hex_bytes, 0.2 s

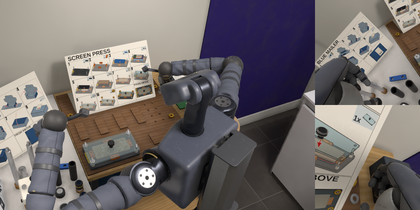R 114 1260 1489, 1 100 0, 8 0 100, 19, tips 17 23 107, 17 71 108, 7 44 74, -10 40 66, -21 39 59. L -287 990 846, 0 100 0, 54 0 -84, 14, tips 15 -27 124, 15 -67 125, 6 -43 74, -10 -40 66, -21 -39 60. Base. Camera 1311, 5 68 73, 100 -7 0

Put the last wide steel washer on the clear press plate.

7FB807815800800800CC7800800800800800800800800800800800800800800800800800800800800800DB8800800800800800800800800800800800800800800800800800800
